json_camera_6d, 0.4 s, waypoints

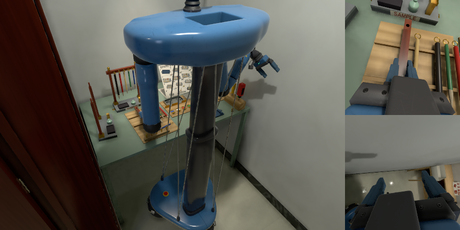R 660 -283 1386, 71 69 15, 37 -18 -91, 94. L -234 8 1622, -34 19 92, 87 -31 39, 21. Base. Camera 1851, -1 -79 -61
{"right": {"position": [0.660, -0.283, 1.386], "rotation": [0.602, -0.701, 0.383, 0.367, -0.184, -0.912], "gripper": 0.094}, "left": {"position": [-0.234, 0.008, 1.622], "rotation": [-0.363, -0.930, 0.057, 0.867, -0.314, 0.388], "gripper": 0.021}, "base": [0.000, 0.000, 0.000]}

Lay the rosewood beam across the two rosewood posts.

{"right": {"position": [0.661, -0.283, 1.386], "rotation": [0.602, -0.701, 0.383, 0.367, -0.184, -0.912], "gripper": 0.094}, "left": {"position": [-0.298, -0.080, 1.539], "rotation": [-0.344, -0.914, 0.213, 0.855, -0.212, 0.473], "gripper": 0.000}, "base": [0.000, 0.000, 0.000]}
